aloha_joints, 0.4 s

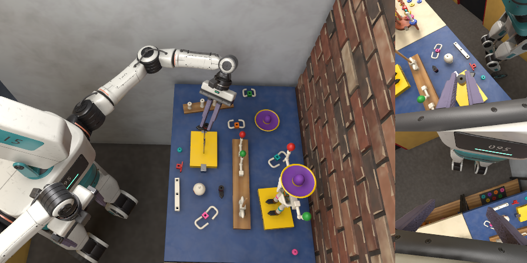R joints 149 23 -99 98 -35 98 -106, 297 -65 408, 0 0 -100, 0 100 0, 128. L joints 116 81 -108 65 131 -105 -94, 403 477 237, 3 -65 -76, -100 -4 -1, 20. Torso joints 317. Base. Camera 682 -97 1474, -21 39 -90, 86 50 1
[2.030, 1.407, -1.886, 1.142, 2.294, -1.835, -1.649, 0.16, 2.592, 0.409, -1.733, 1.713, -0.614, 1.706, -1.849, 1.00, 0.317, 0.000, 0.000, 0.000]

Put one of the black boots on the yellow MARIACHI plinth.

[2.003, 1.406, -1.891, 1.101, 2.276, -1.875, -1.741, 0.00, 2.592, 0.409, -1.733, 1.713, -0.614, 1.706, -1.849, 1.00, 0.317, 0.000, 0.000, 0.000]
